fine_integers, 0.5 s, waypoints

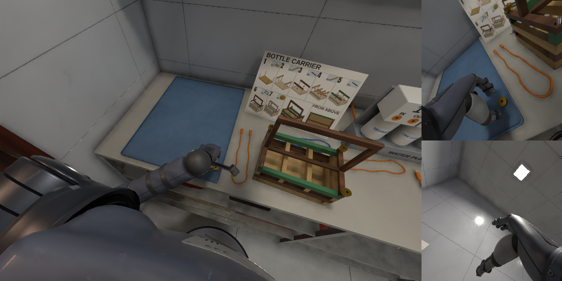R 418 18 907, 98 20 -2, 1 6 100, 96, tips 15 -12 123, 21 106 124, 4 106 125, -13 107 122, -28 104 102. L 394 146 49, 0 0 -100, -99 -12 0, 39, tips 15 -20 124, 24 -74 125, 6 -74 125, -10 -40 66, -21 -39 60. Base. Head 25 55. Camera 116 30 643, 52 24 -82, 42 -91 0
41837,1827,90683,10796,13886,13045,9600,1495,-1204,12306,2110,10568,12423,395,10636,12531,-1254,10671,12162,-2816,10437,10222,39415,14565,4929,-23512,20824,-59,3885,1483,-1985,12449,2421,-7373,12502,584,-7367,12514,-998,-4011,6608,-2126,-3896,5958,0,0,0,4286,9612

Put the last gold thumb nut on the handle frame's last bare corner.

41842,1804,90683,10799,13883,13050,9600,1492,-1200,12307,2112,10562,12425,393,10631,12533,-1256,10666,12164,-2816,10434,10224,39689,13586,1947,-23510,20827,-43,3913,1498,-2015,12450,2419,-7379,12500,582,-7374,12510,-1015,-4078,6552,-2095,-3895,5954,1,0,-2,4311,9588
